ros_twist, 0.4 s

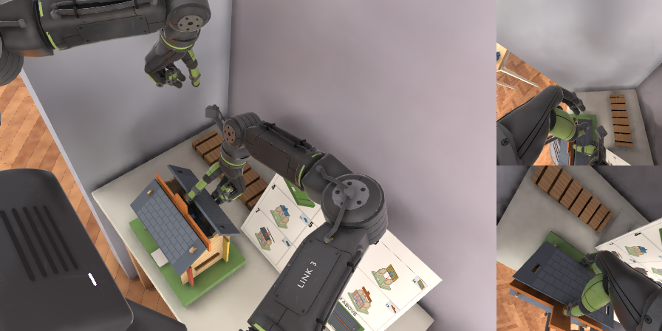R 430 1 948, -67 42 -62, 52 -33 -79, 85, tips 15 -3 124, 24 97 125, 7 98 125, -10 43 56, -22 42 51. L 529 81 1202, 19 -31 -93, -5 -95 31, 21, tips 15 -29 125, 24 -65 126, 7 -65 125, -10 -40 66, -22 -39 59. Base. Camera 7 -214 1744, 56 16 -81, 36 -93 7

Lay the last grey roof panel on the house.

right_twist: {linear: {x: -0.009, y: 0.007, z: -0.023}, angular: {x: -0.02, y: 0.01, z: 0.04}}
right_gripper: {position: 0.071}
right_thumb: {thumb_x: 0.000, thumb_y: 0.000, thumb_z: 0.000}
right_index: {index_x: 0.000, index_y: 0.000, index_z: 0.000}
right_middle: {middle_x: 0.000, middle_y: 0.000, middle_z: 0.000}
right_ring: {ring_x: 0.000, ring_y: 0.000, ring_z: 0.000}
right_little: {little_x: 0.000, little_y: 0.000, little_z: 0.000}
left_twist: {linear: {x: 0.000, y: 0.001, z: 0.000}, angular: {x: 0.00, y: 0.00, z: 0.00}}
left_gripper: {position: 0.021}
left_thumb: {thumb_x: 0.000, thumb_y: 0.000, thumb_z: 0.000}
left_index: {index_x: 0.000, index_y: 0.000, index_z: 0.000}
left_middle: {middle_x: 0.000, middle_y: 0.000, middle_z: 0.000}
left_ring: {ring_x: 0.000, ring_y: 0.000, ring_z: 0.000}
left_little: {little_x: 0.000, little_y: 0.000, little_z: 0.000}
cmd_vel: {linear: {x: 0.000, y: 0.000}, angular: {z: 0.000}}
